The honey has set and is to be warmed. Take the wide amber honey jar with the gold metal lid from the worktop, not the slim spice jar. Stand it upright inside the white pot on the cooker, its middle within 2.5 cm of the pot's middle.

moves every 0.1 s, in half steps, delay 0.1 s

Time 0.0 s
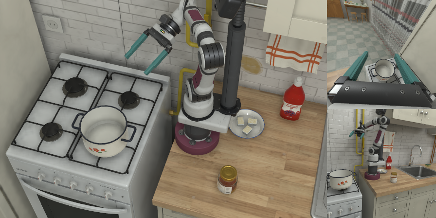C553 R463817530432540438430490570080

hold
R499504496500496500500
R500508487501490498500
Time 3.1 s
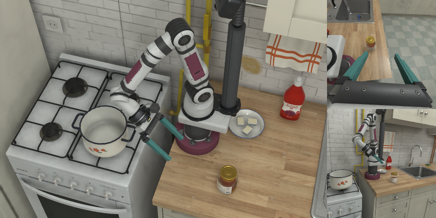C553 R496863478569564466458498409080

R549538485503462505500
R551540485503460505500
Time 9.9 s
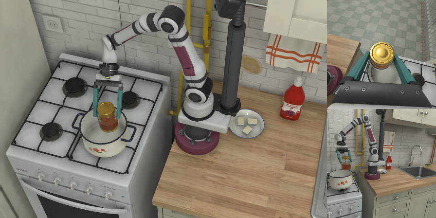C553 R434864514489571430401500516069

R465510535500524500500
R477512524500516500500
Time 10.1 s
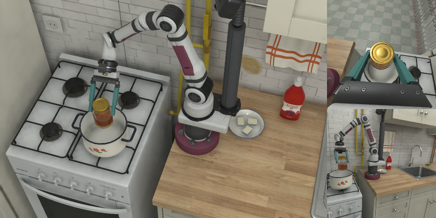C553 R429865519482571432403500526069

R489508513
R496502505499504502500
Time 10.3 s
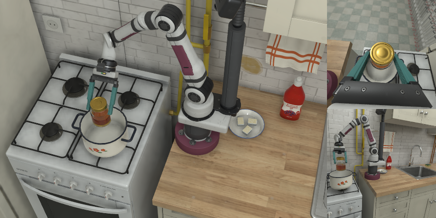C553 R428866521479571433405500530069

hold
R500498500500500500500
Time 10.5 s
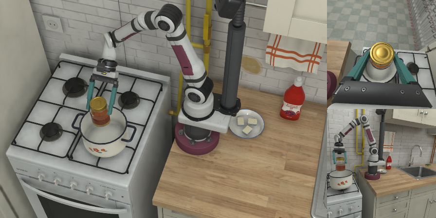C553 R427866521478571433405500531069

hold
hold
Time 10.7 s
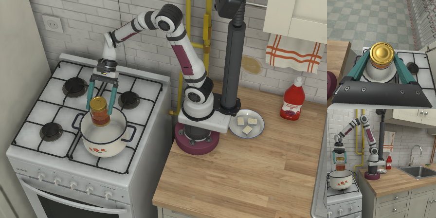C553 R427866521478571433405500531069

R503516499
R506536500
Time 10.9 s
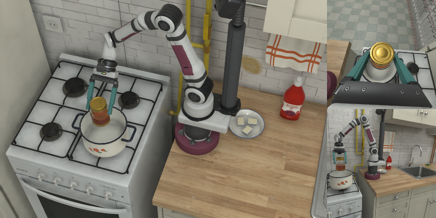C553 R427867521478571433405500531069

R508564501
R506584502
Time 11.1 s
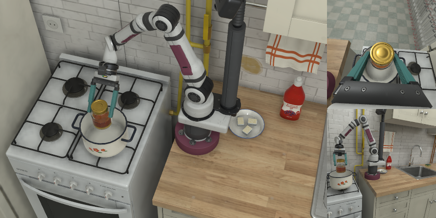C553 R428872521478571433405500531069

R504592499
R504586501
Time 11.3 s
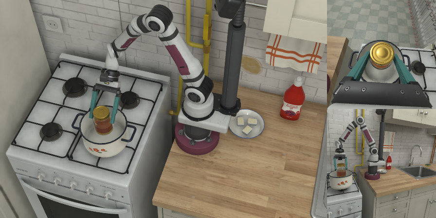C553 R428882521478570432405500531069

R504570501
R501552503
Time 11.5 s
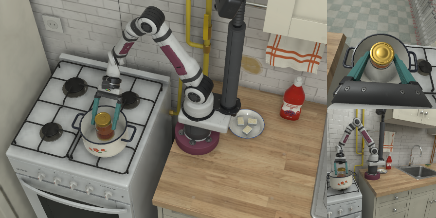C553 R429891521478570432405500531069

R501534503
R502522501
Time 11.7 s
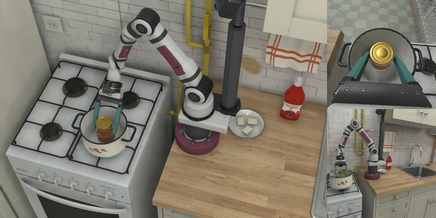C553 R429896521478571433405500531069

R502512501
R500502500
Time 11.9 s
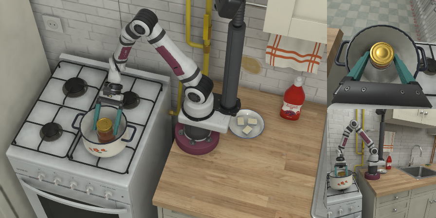C553 R429897521478571433405500531069

hold
hold
R500498500500500500500
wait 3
R500500500500500500511
hold
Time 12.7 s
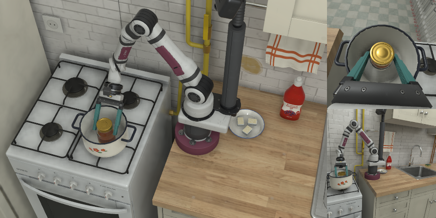C553 R429897521478571433405500531069

hold
hold
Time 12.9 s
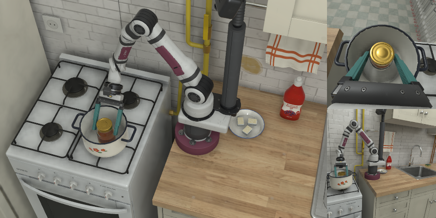C553 R429897521478571433405500531079

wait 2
R502488507
R504470514
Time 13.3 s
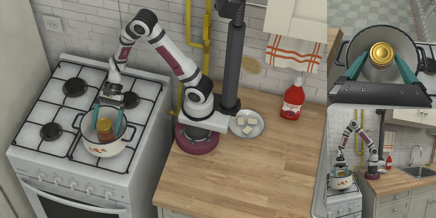C553 R429897521478571433405500531080

R506448521
R508428526
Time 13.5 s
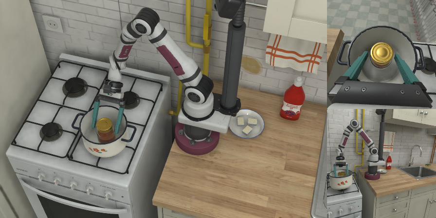C553 R429895522478571433405500531080

R510412528
R510406528
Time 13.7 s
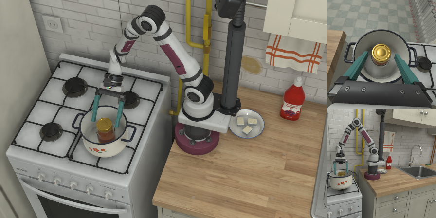C553 R430887525478571433405500531080

R508414526
R508428520
